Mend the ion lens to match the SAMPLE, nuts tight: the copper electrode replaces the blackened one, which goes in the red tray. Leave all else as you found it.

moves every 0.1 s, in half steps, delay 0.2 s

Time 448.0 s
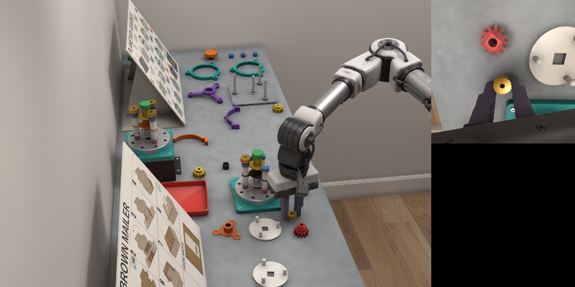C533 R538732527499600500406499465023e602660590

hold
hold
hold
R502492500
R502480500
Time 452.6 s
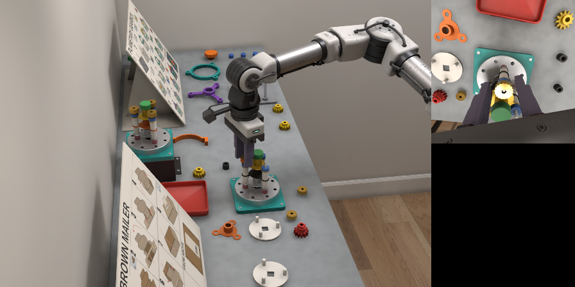C533 R510705547499600500469500595034e594642582

R500500504500590500500
R502500504500590500500e504484496
R502500502500590500500e502508504
R502500502500586500485
R500500502500556500500
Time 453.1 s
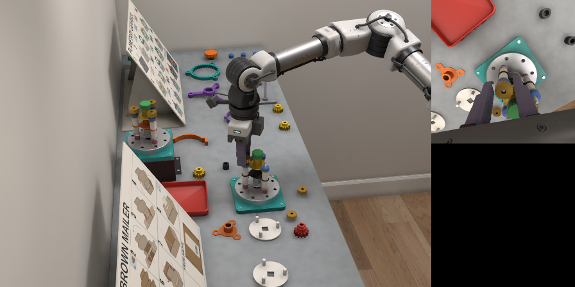C533 R511705548499600500546500589029e595639582

R500500500500514500500
R498500498500456500500
R498500496500412500500
R498500496500386500500
R500500496500380500500
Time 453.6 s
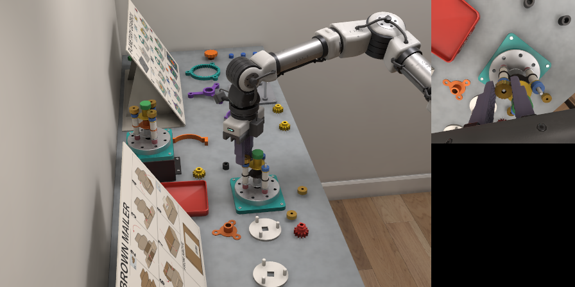C533 R510705548499600500541500591023e595641582

R500500496500380500500
R502500494500380500500
R502500496500380500500
R502500496500388500510
R502500498500426500506
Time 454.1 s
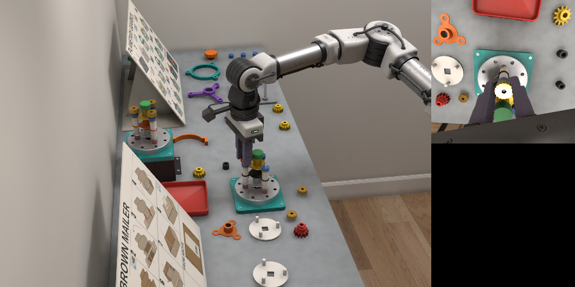C533 R511705547499600500442499582023e594647584

R500500498500476500500
R498500500500540500500
R498500502500590500500
R498500504500616500500
R498500506500620500500
